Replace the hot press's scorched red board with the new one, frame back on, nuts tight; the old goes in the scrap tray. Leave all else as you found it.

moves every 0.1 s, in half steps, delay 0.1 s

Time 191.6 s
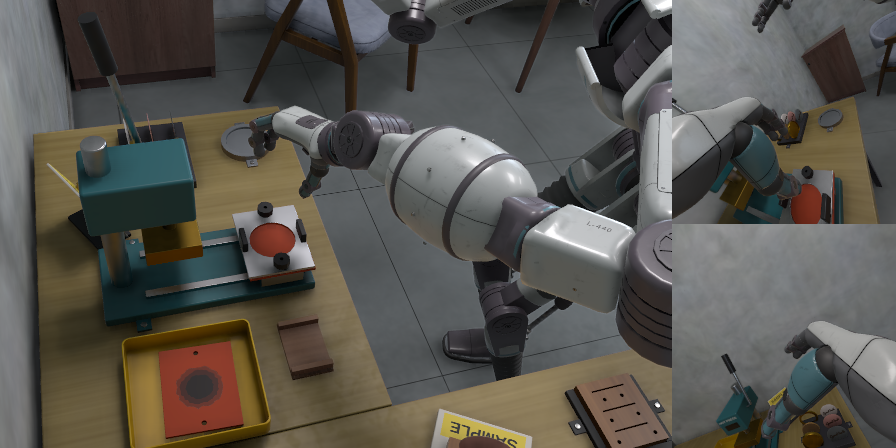C547 R472645541480541411404475510119t521486652i530630654m506630655e566721631 L498700467470593521570536438089t521497654i534387655m509387655e605634354

L533480485519492522500t500511500i500490500m500489500
L520490491513496513500t500511499i500489500m500489499
L509496496506498509500t500510498i499494500m500490499
L508496495505498508500i499495499
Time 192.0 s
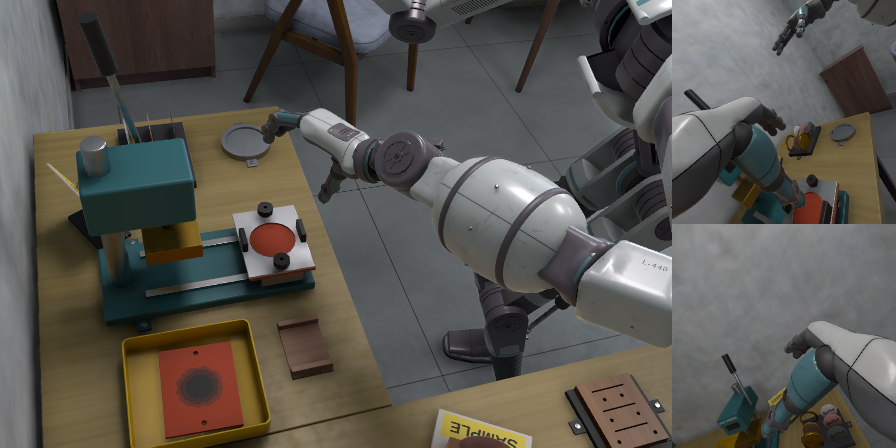C547 R472645541480541411404475510119t521486652i530630654m506630655e566721631 L503697465458586528567550445117t521511653i534373654m509373654e617639351

L510494495507496507500i500497499
L512492496507498507500t500501500
L509494496506498506500
L505496496504498505500
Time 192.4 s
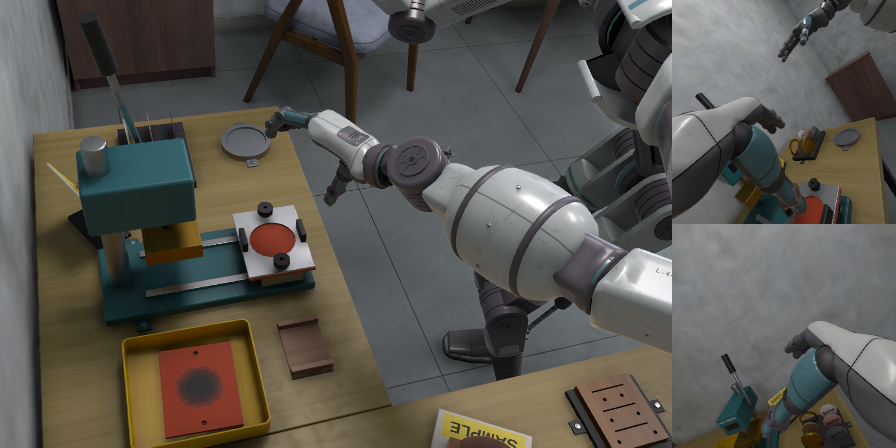C547 R472645541480541411404475510119t521486652i530630654m506630655e566721631 L505695464454583531565556449119t521514652i534370654m509370654e622641351

Le512510500
L501500498
hold
L500496500
